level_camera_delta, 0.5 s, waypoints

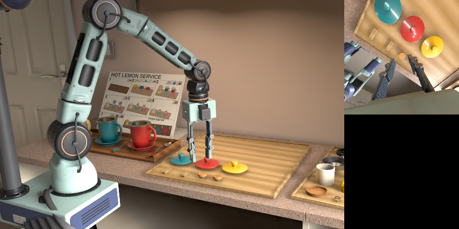R 64 517 1369, 0 100 0, 92 0 39, 44. Base. Camera 1411, -2 27 96, 100 6 0

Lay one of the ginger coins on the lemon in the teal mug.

R502524497500500500500 B500500500
